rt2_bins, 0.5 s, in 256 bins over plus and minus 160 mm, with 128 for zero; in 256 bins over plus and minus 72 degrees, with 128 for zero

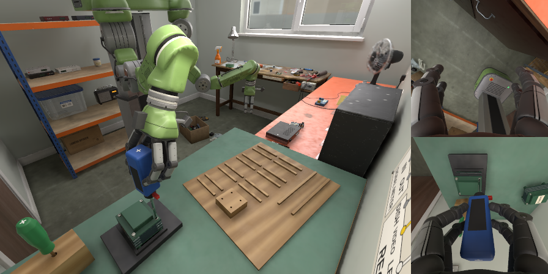R 572 -532 1091, -8 -41 -91, 99 -15 -2, 34, tips 18 -26 146, 18 24 145, -18 26 145, -18 -25 146. L 410 424 851, -1 0 -100, 44 -90 0, 126, tips 18 74 147, 18 -74 147, -18 -74 147, -18 74 147. Base. Camera 862 -712 1378, -49 69 -54, 83 56 -3

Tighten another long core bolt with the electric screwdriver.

0 128 128 142 128 128 138 216 128 128 128 128 128 128 128 128 128 128 128 128 128 128 128 128 128 128 0 128 128 128 128 128 128 128 128 128 128 128 128 128 128 128
